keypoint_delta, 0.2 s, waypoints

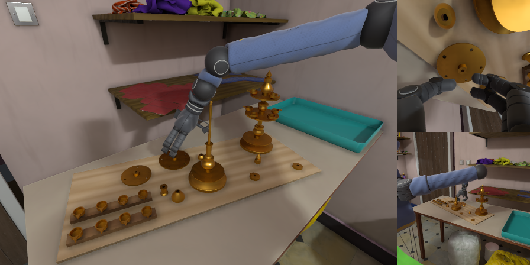R -94 425 618, -44 90 -4, -23 -15 -96, 28, tips 0 -26 159, 15 25 160, -15 25 160. Camera 478, 1 49 87, 100 -2 0

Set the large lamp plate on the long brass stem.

R500510500501501505499500496t500500500i500500500m500500501
